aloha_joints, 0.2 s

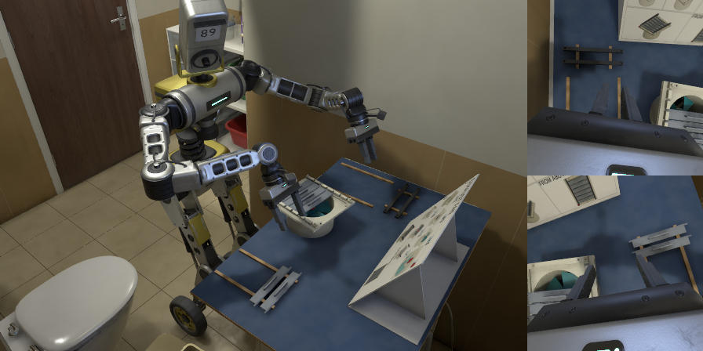R joints 86 43 -86 107 -121 81 70, 531 -167 989, 50 -4 -86, -8 -100 0, 72. L joints 60 38 -43 94 -127 90 25, 579 220 1013, 49 -10 -86, -20 -98 0, 22. Torso joints 422. Base. Camera 1047 -948 1810, -51 64 -58, 79 61 -1
[1.051, 0.670, -0.743, 1.648, -2.225, 1.575, 0.443, 0.20, 1.501, 0.744, -1.505, 1.861, -2.108, 1.409, 1.227, 0.66, 0.422, 0.000, 0.000, 0.000]

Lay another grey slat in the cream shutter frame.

[1.055, 0.669, -0.743, 1.647, -2.225, 1.579, 0.444, 0.20, 1.507, 0.872, -1.521, 1.849, -2.071, 1.320, 1.085, 0.66, 0.421, 0.000, 0.000, 0.000]
